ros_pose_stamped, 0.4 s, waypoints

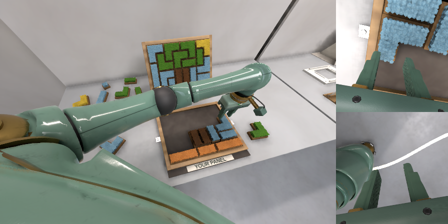R 248 -466 142, 0 0 -100, -2 -100 0, 36. L 524 -79 61, 0 0 -100, -64 77 0, 36. Base. Head 26 54. Camera 151 30 486, 52 25 -81, 43 -90 0
right_pose: {position: {x: 0.2485, y: -0.4659, z: 0.1424}, orientation: {x: 1.000, y: -0.010, z: 0.001, w: 0.001}}
right_gripper: {position: 0.0360}
left_pose: {position: {x: 0.5236, y: -0.0794, z: 0.0606}, orientation: {x: -0.338, y: 0.941, z: 0.002, w: 0.001}}
left_gripper: {position: 0.0360}
base: {forward: 0.0000, left: 0.0000, turn_left: 0.000}
head: {pan: 0.449, tilt: 0.950}

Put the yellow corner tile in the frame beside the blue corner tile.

right_pose: {position: {x: 0.2486, y: -0.4653, z: 0.1427}, orientation: {x: 1.000, y: -0.010, z: 0.001, w: 0.001}}
left_pose: {position: {x: 0.4804, y: 0.0618, z: 0.0603}, orientation: {x: -0.363, y: 0.932, z: -0.001, w: 0.000}}
base: {forward: 0.0000, left: 0.0002, turn_left: 0.000}
